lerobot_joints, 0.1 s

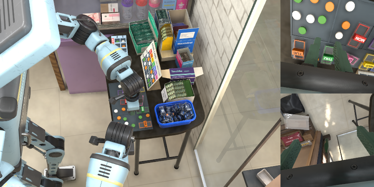R joints 74 39 -67 116 70 -102 70, 400 -164 949, 0 0 -100, 0 100 0, 110. L joints 62 26 -75 84 53 -81 61, 453 139 757, 0 0 -100, -9 100 0, 26. Torso joints 490. Base. Camera 415 -580 2066, 5 52 -85, 100 -6 2
{"right_j1.pos": 73.5, "right_j2.pos": 38.8, "right_j3.pos": -66.9, "right_j4.pos": 116.0, "right_j5.pos": 69.8, "right_j6.pos": -102.4, "right_j7.pos": 70.3, "right_grip.pos": 100, "left_j1.pos": 61.9, "left_j2.pos": 26.4, "left_j3.pos": -74.7, "left_j4.pos": 84.4, "left_j5.pos": 53.3, "left_j6.pos": -81.3, "left_j7.pos": 61.1, "left_grip.pos": 24, "t1.pos": 490.4, "forward.pos": 0.0, "left.pos": 0.0, "turn_left.pos": 0.0}

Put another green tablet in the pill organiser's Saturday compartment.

{"right_j1.pos": 73.5, "right_j2.pos": 38.7, "right_j3.pos": -66.9, "right_j4.pos": 116.1, "right_j5.pos": 69.8, "right_j6.pos": -102.4, "right_j7.pos": 70.3, "right_grip.pos": 100, "left_j1.pos": 62.9, "left_j2.pos": 20.4, "left_j3.pos": -76.4, "left_j4.pos": 80.0, "left_j5.pos": 52.4, "left_j6.pos": -81.0, "left_j7.pos": 63.3, "left_grip.pos": 24, "t1.pos": 490.4, "forward.pos": -0.1, "left.pos": 0.1, "turn_left.pos": 0.0}
